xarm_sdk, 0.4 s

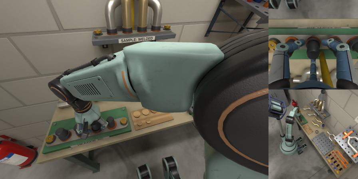R 347 313 823, 1 0 -100, 50 87 0, 53, tips 0 -35 146, 30 17 146, -30 17 146. Base. Head -14 45. Camera 103 190 1259, 69 -18 -70, -25 -97 0
arm.set_servo_cartesian([347.3, 312.7, 822.5, 179.7, 0.3, 150.3])
arm.set_gripper_position(315)
arm.move_thumb(0.0, -34.6, 146.1)
arm.move_index(29.7, 17.1, 146.3)
arm.move_middle(-29.6, 17.2, 146.5)
base.move(0.0, 0.0, 0.0)
head.move(-14.4, 44.6)

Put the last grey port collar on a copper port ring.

arm.set_servo_cartesian([344.6, 285.1, 879.3, 180.0, 1.0, 151.1])
arm.set_gripper_position(318)
arm.move_thumb(0.0, -34.9, 146.1)
arm.move_index(29.1, 16.6, 146.2)
arm.move_middle(-29.5, 17.0, 146.4)
